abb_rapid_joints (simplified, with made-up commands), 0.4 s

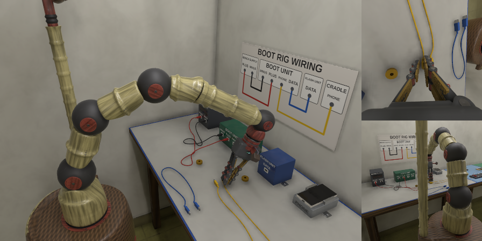R joints -9 21 34 63 0 86 -89, 587 93 851, -41 -6 -91, -90 -13 41, 12. Torso joints 35. Base. Camera 413 -717 1529, -1 89 -45, 100 0 -2
MoveAbsJ [-9.2,21.5,34.1,62.6,0.4,86.0,-89.2], v10, fine, tool0;
g_MoveTo 12.0;
Set_torso [35.1];
Set_base [0.0,0.0,0.0];

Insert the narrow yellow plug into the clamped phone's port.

MoveAbsJ [-9.3,21.1,34.5,63.0,0.6,85.1,-88.8], v10, fine, tool0;
